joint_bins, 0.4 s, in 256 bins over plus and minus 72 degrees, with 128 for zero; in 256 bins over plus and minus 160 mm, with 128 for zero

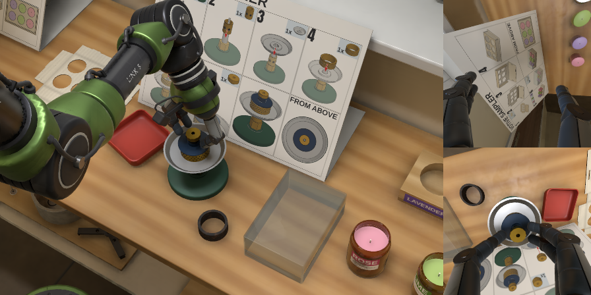R joints -29 12 68 -31 -92 -68, 474 -51 131, -2 11 -99, -16 98 11, 34, tips 0 -26 145, 12 25 146, -12 25 146. L joints 41 1 105 -28 -108 -46, 383 547 280, 35 29 -89, -94 11 -33, 126, tips 0 75 145, 12 -74 147, -12 -74 147. Torso joints 819. Base. Camera 39 -726 1154, 35 48 -80, 77 -64 -4

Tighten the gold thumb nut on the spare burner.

131 118 140 139 175 45 64 128 131 128 128 126 128 128 127 128 128 128 128 128 128 128 255 128 128 128 128 128 128 128 128 128 128 128 128 128
